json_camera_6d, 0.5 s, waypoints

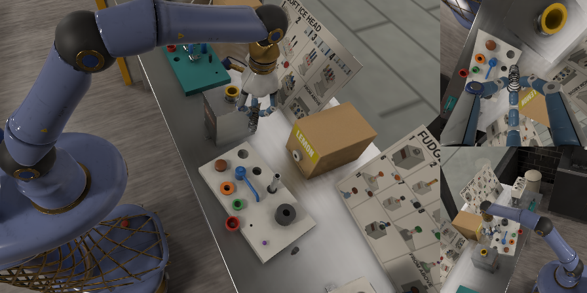R 93 -99 773, 0 54 84, 87 -41 26, 21, tips 0 -17 146, 17 10 146, -16 10 146. Camera 847, 1 -54 -84
{"arm": {"position": [0.093, -0.099, 0.773], "rotation": [-0.491, -0.736, 0.466, 0.871, -0.415, 0.263], "gripper": 0.021, "thumb": [0.000, -0.017, 0.146], "index": [0.017, 0.010, 0.146], "middle": [-0.016, 0.010, 0.146]}}

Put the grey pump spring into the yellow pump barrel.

{"arm": {"position": [0.054, -0.210, 0.778], "rotation": [-0.499, -0.736, 0.458, 0.867, -0.416, 0.276], "gripper": 0.007, "thumb": [0.000, -0.010, 0.143], "index": [0.006, 0.004, 0.142], "middle": [-0.007, 0.004, 0.141]}}
